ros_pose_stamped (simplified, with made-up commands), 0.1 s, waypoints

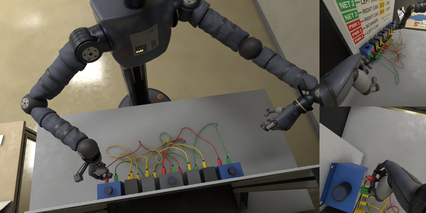R 492 -396 155, 63 38 -68, -32 -67 -67, 3, tips 17 34 105, 19 59 107, 6 45 63, -10 42 56, -22 42 51. L 619 291 297, -40 -25 -88, -52 86 0, 16, tips 17 -25 106, 17 -69 107, 7 -44 74, -10 -40 66, -22 -40 59. Base. Camera 666 -243 1108, -35 21 -91, 49 87 1
right_pose: {position: {x: 0.4921, y: -0.3965, z: 0.1545}, orientation: {x: -0.875, y: 0.272, z: -0.267, w: 0.300}}
right_gripper: {position: 0.0025}
right_thumb: {thumb_x: 0.0170, thumb_y: 0.0343, thumb_z: 0.1052}
right_index: {index_x: 0.0193, index_y: 0.0586, index_z: 0.1075}
right_middle: {middle_x: 0.0062, middle_y: 0.0452, middle_z: 0.0627}
right_ring: {ring_x: -0.0104, ring_y: 0.0423, ring_z: 0.0560}
right_little: {little_x: -0.0219, little_y: 0.0416, little_z: 0.0509}
left_pose: {position: {x: 0.6193, y: 0.2909, z: 0.2973}, orientation: {x: 0.260, y: -0.934, z: 0.066, w: 0.235}}
left_gripper: {position: 0.0159}
left_thumb: {thumb_x: 0.0174, thumb_y: -0.0253, thumb_z: 0.1064}
left_index: {index_x: 0.0172, index_y: -0.0686, index_z: 0.1074}
left_middle: {middle_x: 0.0065, middle_y: -0.0436, middle_z: 0.0741}
left_ring: {ring_x: -0.0098, ring_y: -0.0399, ring_z: 0.0665}
left_little: {little_x: -0.0217, little_y: -0.0396, little_z: 0.0590}
base: {forward: 0.0000, left: 0.0000, turn_left: 0.000}

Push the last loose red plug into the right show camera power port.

right_pose: {position: {x: 0.4992, y: -0.3992, z: 0.1575}, orientation: {x: -0.875, y: 0.271, z: -0.267, w: 0.300}}
right_gripper: {position: 0.0000}
right_thumb: {thumb_x: 0.0210, thumb_y: 0.0543, thumb_z: 0.0932}
right_index: {index_x: 0.0233, index_y: 0.0376, index_z: 0.0925}
right_middle: {middle_x: 0.0063, middle_y: 0.0444, middle_z: 0.0635}
right_ring: {ring_x: -0.0097, ring_y: 0.0417, ring_z: 0.0562}
right_little: {little_x: -0.0212, little_y: 0.0407, little_z: 0.0516}
left_pose: {position: {x: 0.6196, y: 0.2912, z: 0.2960}, orientation: {x: 0.260, y: -0.934, z: 0.066, w: 0.235}}
left_gripper: {position: 0.0168}
left_thumb: {thumb_x: 0.0174, thumb_y: -0.0248, thumb_z: 0.1063}
left_index: {index_x: 0.0172, index_y: -0.0685, index_z: 0.1074}
left_middle: {middle_x: 0.0065, middle_y: -0.0437, middle_z: 0.0742}
left_ring: {ring_x: -0.0098, ring_y: -0.0399, ring_z: 0.0663}
left_little: {little_x: -0.0213, little_y: -0.0396, little_z: 0.0584}
base: {forward: 0.0001, left: 0.0000, turn_left: 0.000}
